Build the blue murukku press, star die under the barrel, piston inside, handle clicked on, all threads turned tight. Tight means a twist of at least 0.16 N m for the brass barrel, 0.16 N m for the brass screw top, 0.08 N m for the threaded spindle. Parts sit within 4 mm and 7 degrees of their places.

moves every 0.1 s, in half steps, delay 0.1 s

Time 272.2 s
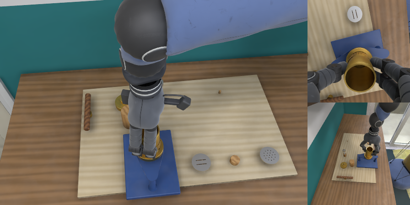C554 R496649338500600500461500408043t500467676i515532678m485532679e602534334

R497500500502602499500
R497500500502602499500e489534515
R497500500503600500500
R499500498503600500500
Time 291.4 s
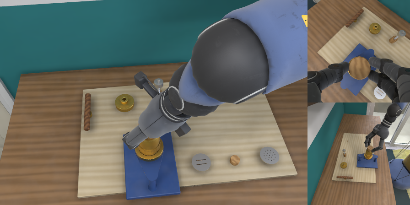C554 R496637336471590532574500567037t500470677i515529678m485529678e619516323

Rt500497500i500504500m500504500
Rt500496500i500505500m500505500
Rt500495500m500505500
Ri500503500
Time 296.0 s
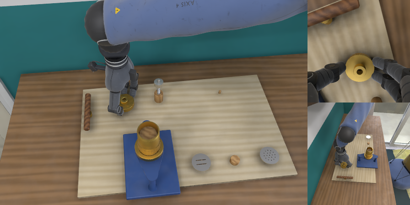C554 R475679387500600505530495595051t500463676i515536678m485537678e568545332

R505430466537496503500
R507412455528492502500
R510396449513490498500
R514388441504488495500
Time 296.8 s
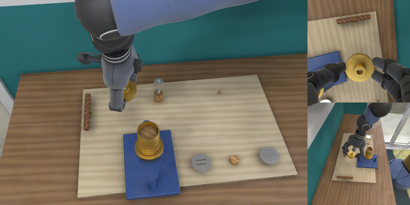C554 R482639365497597525515475596051t500463676i515536678m485537678e584512317

R551434407489488495500
R556460407476490495500
R558484413464492494500
R547502432465494493500
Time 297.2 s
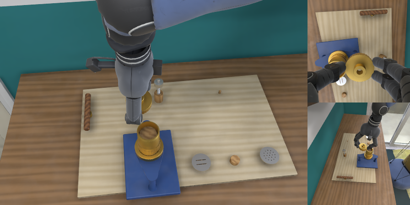C554 R493629346498599512507488599051t500463676i515536678m485537678e598505313

R530504449475496496500
R511502467486498498500
R504500485
hold
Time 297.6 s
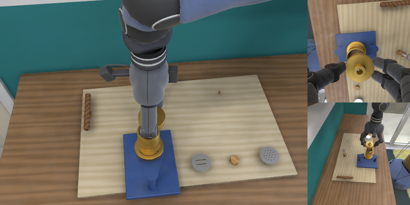C554 R497630339500600501505499600051t500463676i515536678m485537678e603506315

hold
R489518491
R481534487
R483540487
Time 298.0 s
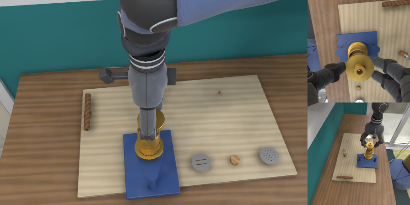C554 R496634338500600500505500600051t500463676i515536678m485537678e600508317

R493528493
R499520496
R502514496
hold
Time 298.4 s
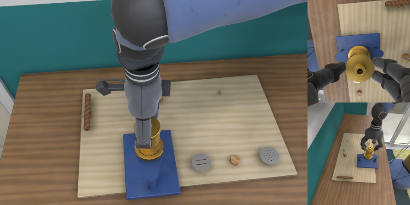C554 R495638337500600500505500600051t500463676i515536678m485537678e599510318

hold
hold
R499502498500522500500t500512497i500491498m500490498e482518513
R499502498500546500500m500489498
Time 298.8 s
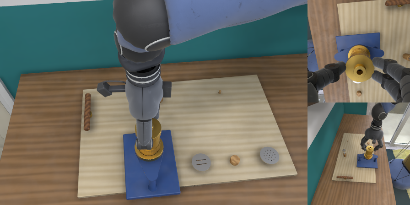C554 R495639337500600500510500599051t500463676i515536678m485537678e599511319

R499502498500572500500t500513497
R499502498500592500500
R500502500500600500500e489544530
R500502500500602500500
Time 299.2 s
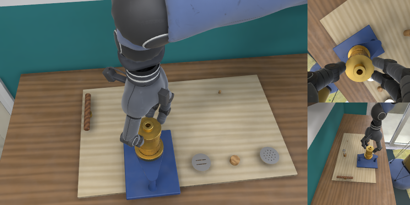C554 R495639338500600500566500575051t500463676i515535677m485536678e600516323

R499502498502602499500
R502502499502602499500
R502502499502602499500e490540524
R502502499500602500500
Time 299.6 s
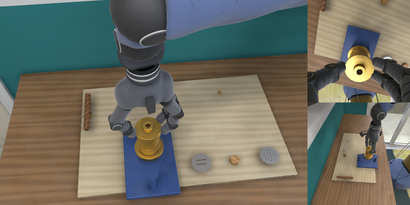C554 R495639338500600500599500511051t500463676i515535677m485536678e602522327

R502502499502602499500
R503502498502602499500e489536523
R503502498502602499500
R503502498502602499500
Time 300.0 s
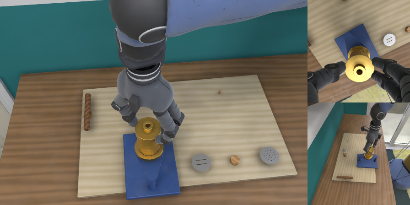C554 R495639338500600500580500440051t500463676i515535677m485536678e603527331

R505502496500602500500e491538519
R504502495500600500500
R504502495502598499500
R504502495502596499500e487534517
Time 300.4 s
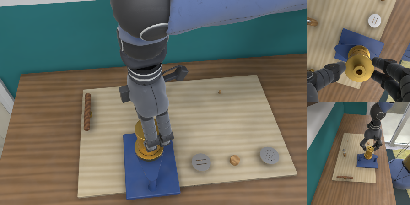C554 R496639338500600500520500402051t500463676i515535677m485536678e604533334

R504502495502594499500
R504502495502590499500e488510504
R503502493500590500500e486496498
R503502493500588500500
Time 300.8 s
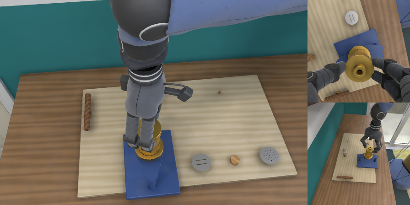C554 R496639338500600500454500411051t500463676i515535677m485537678e604533334

R503502493500588500500e488524511
R503502493502590499500
R503502493502590499500e484502499
R501502492502592499500e484498499
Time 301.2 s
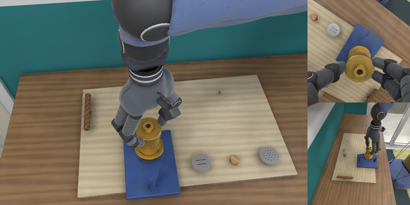C554 R496639338500600500409500458051t500464676i515536677m485537678e605534334

R501502492502596499500e485512506
R501504494500594500500
R501502494500592500500e486512505
R501502494500590500500e485496496
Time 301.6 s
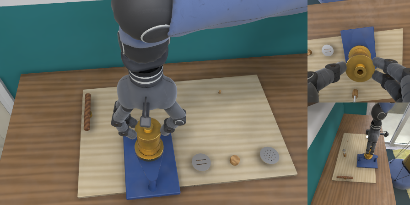C554 R496639337500600500403500525051t500465676i515537677m485538678e605534334

R498502494502592499500
R499502496500592500500e484526512
R500502497499562498500t500511497i500489498m500487497
R502502496499524498500
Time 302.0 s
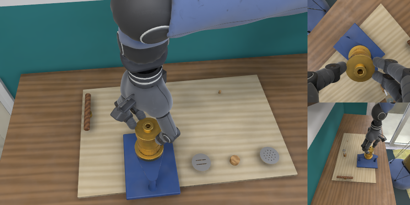C554 R496639337500600500434500575051t500465676i515537677m485538678e604534335

hold
hold
R498502497t500509498i500491499m500490498e483504500
R495504496502492499500t500503500i500497500m500496500e478490494
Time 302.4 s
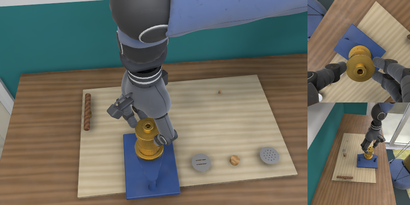C554 R496639337500600500436500577051t500464676i515537677m485537678e604534334

R495502496502472499500t500499500i500501500m500501500e480488492
R498502497500450500500t500499500i500503500m500503500
R499504498500426500500t500498500i500504500m500504500
R500502497500410500500t500497500i500505500m500504500
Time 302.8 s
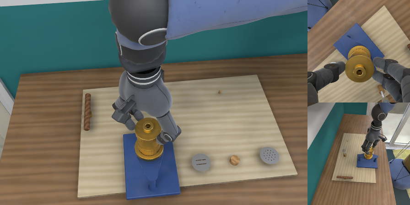C554 R496640337500600500414500551056t500461677i515539678m485540678e603530332

R500500497499404498500t500494500m500504500e485490493
R500500497499402498500t500494500m500502500
R500500497500402500500t500496500e484488492
R500500497498402501500t500499500
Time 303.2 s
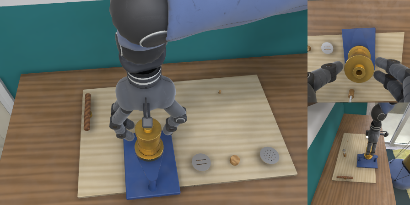C554 R496640337500600500402500482065t500455677i515542678m485543678e603525329

R502500499500402500500e484488492
R503500500500400500500
R499498498500400500500e479486488
R499502498499398498500
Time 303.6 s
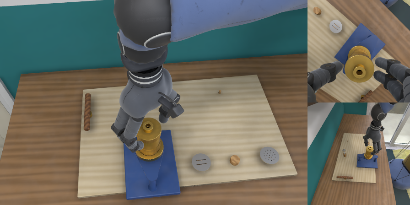C554 R496640338500600500438500421065t500455677i515542678m485543678e602520326

R499500498499398498500e475484486
R499500498500398500500
R499500498500398500500e476484488
R499502498500398500500
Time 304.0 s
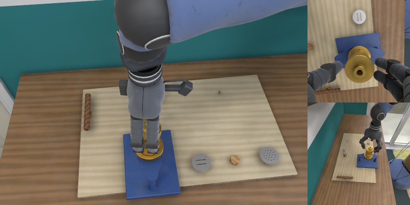C554 R496640338500600500509500400065t500455677i515542678m485543678e600514322

R496500498500398500500e472486485
R498500497500398500500
R498500497499398498500e471486484
R498500497497398500500
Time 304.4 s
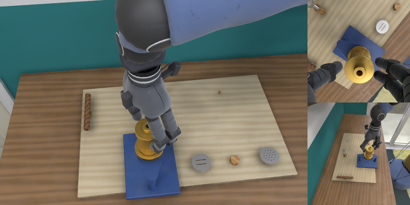C554 R496640338500600500574500433065t500455677i515542678m485543678e597508316

R498500497498398501500e468486483
R498500497500398500500
R496500495500398500500
R496500495498398501500e466488480
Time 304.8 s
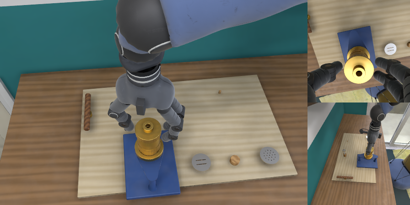C554 R495640338501600500600499502065t500455677i515542678m485543678e593502310

R499500496498398501500
R499500496500396500500
R499500496500396500500
R498500494500394500500e461488476
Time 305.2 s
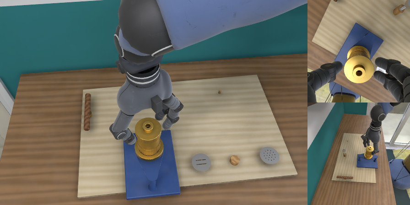C554 R495640338500600500571500570065t500455677i515542678m485543678e590495303

R501500494500400500500t500505500i500495501m500495500e469498491
R501500494500414500500e489524523
R499500496497434500500t500505500m500495500e505544548
R500502497497456500500t500505500i500495500m500495500e500542544
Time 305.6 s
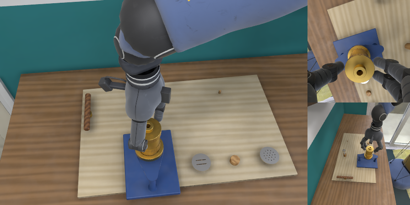C554 R495640337500600500516500599057t500460677i515538678m485539678e590495303

R500502497500484500500t500505500i500494500m500501500
R499500496502520499500t500500499i500494500m500501500
R498500497502554499500t500503499i500498499m500498499
R496502498500584500500t500508498i500494498m500493499
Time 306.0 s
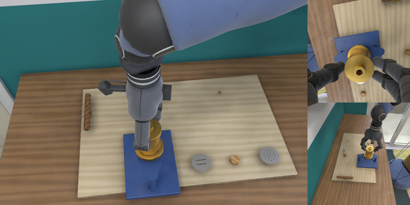C554 R495640337500600500525500597055t500461676i515536679m485539678e592498306

R500502500501600502500t500512498i500490497m500489498
R500500500503604500500t500513497i500489497m500488498
R500500497502602499500m500490498e495544538
R499500498500602500500i500491498
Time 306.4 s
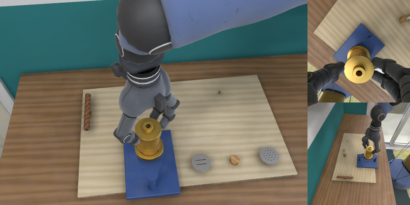C554 R495640338500600500584500555052t500462676i515535678m485536678e596505314

R500500497502602499500
R500500497502602499500e493542535
R500500497502602499500
R500500497502602499500
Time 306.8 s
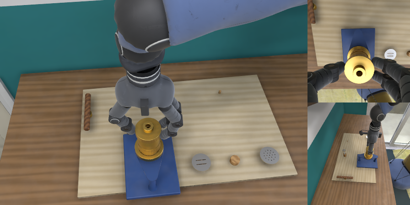C554 R495640338500600500598500483052t500462676i515535678m485537678e599511319

R500500497503602500500e495542531
R500500497503602500500
R499500496500600500500
R500500497500602500500e493542527
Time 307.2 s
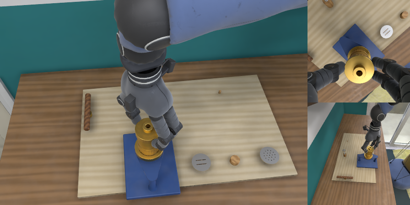C554 R496640338500600500561500420052t500462676i515535678m485537678e601518325

R502500496502602499500
R501500494502602499500
R499500496500602500500e490538524
R499500496500600500500
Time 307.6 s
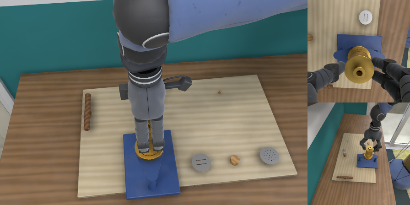C554 R496641338500600500490500401051t500462676i515535678m485537678e603524328

R498500494502600499500
R498500494502598499500e487538519
R498500494502598499500
R498500494503598500500e488534518
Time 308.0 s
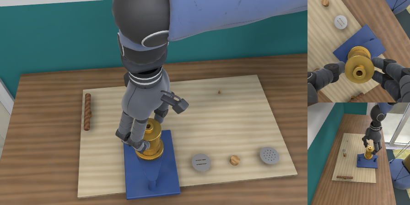C554 R496641338500600500426500432052t500462676i515535678m485537678e603529332

R498500494503596500500
R498500494500596500500e487534517
R496500495500598500500
R496500495500598500500
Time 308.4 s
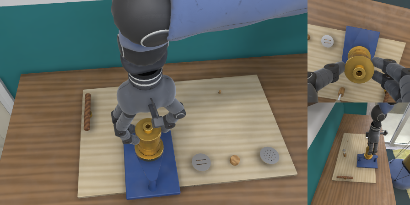C554 R496641337500600500400500497051t500462676i515535678m485537678e604534334

R496500495500598500500e485530513
R496500495502596499500e482500498
R496500495502592499500e480494497
R498500497500578500500
